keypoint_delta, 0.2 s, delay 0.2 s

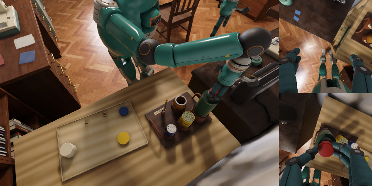R 290 487 310, 1 100 1, -59 1 -80, 32, tips 0 -25 145, 12 23 146, -12 24 146. L 375 450 648, 0 100 0, -61 -1 -79, 126, tips 0 75 145, 12 -74 147, -12 -74 147. Base. Camera 742, -3 84 53, 100 3 0

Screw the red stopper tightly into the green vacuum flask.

R500501499505500467494500534t500524491i500484495m500483495 L500500500 B500500500
